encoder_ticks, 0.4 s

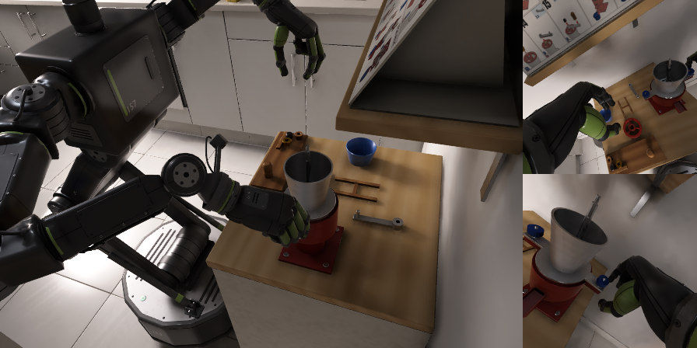R joints 77 63 -79 117 -135 54 -122, 537 -217 166, 26 12 -96, 95 15 27, 25, tips 15 17 124, 15 71 124, 7 44 74, -10 40 66, -21 39 59. L joints 119 40 -91 114 83 -79 81, 461 83 324, 0 -17 -98, -100 -1 1, 35, tips 15 -21 124, 24 -72 125, 6 -72 125, -10 -40 66, -21 -39 59. Torso joints 341. Base. Camera 687 -587 686, -34 65 -68, 92 37 -10
2918,2761,1154,3376,510,2661,655,25,15,17,124,15,71,124,7,44,74,-10,40,66,-21,39,59,3399,2504,1009,3343,2997,1148,2965,35,15,-21,124,24,-72,125,6,-72,125,-10,-40,66,-21,-39,59,341,0,0,2048

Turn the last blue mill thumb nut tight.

2959,2758,1140,3375,537,2674,651,27,15,17,124,15,75,125,7,44,73,-10,40,66,-21,40,60,3399,2504,1009,3343,2997,1147,2965,35,15,-21,124,24,-72,125,6,-72,125,-10,-40,66,-21,-39,59,341,0,0,2048
